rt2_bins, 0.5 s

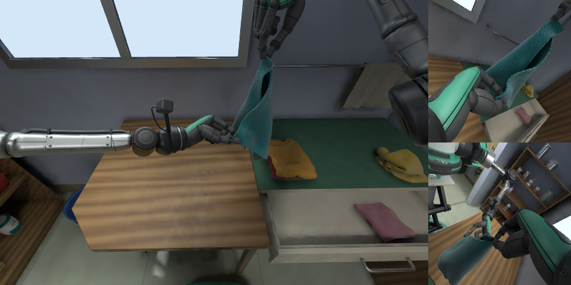R 500 -111 1258, -10 18 -98, -41 89 21, 0, tips 15 40 123, 17 56 125, 7 45 63, -10 43 56, -22 42 51. L 436 -58 1071, -19 -93 -31, -98 20 -1, 0, tips 16 -38 123, 17 -53 124, 6 -45 63, -10 -43 56, -22 -42 51. Base. Head 0 41. Camera 109 0 1375, 71 0 -70, 0 -100 0

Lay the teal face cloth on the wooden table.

0 128 128 128 128 128 128 255 128 128 128 128 128 128 128 128 128 128 128 128 128 128 128 106 127 148 145 121 102 255 128 128 128 128 128 128 128 128 128 128 128 128 128 128 128 128 128 128 128 128
